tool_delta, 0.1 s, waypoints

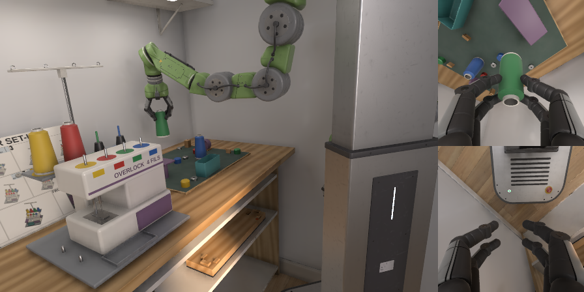R 465 586 1120, 0 100 0, -97 0 -22, 40, tips 18 -28 146, 18 28 147, -18 28 147, -18 -28 147. L -260 192 1200, -5 95 32, -98 2 -19, 29, tips 19 22 146, 18 -23 146, -18 -20 145, -18 20 145. Base. Camera 1236, -2 27 96, 100 7 0

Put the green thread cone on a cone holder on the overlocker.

R500500500500500500501i500500500m500500500r500500500 L575531432491503476485t500486495i500521492m500516494r500482493 B500500500
